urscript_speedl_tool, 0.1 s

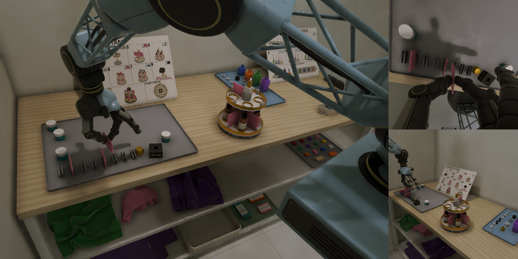R -227 563 677, 9 99 10, 77 -13 62, 0, tips 0 -12 175, 30 100 174, 0 10 178, -30 95 176. Camera 684, 6 60 80, 99 -10 0

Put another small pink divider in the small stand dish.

speedl(in_tool([-0.092, 0.252, -0.047, 0.01, 0.14, -1.03]), a=5)
rq_move(255)
set_thumb([0.000, 0.000, 0.000])
set_index([0.000, 0.000, 0.000])
set_middle([0.000, 0.000, 0.000])
set_ring([0.000, 0.000, 0.000])
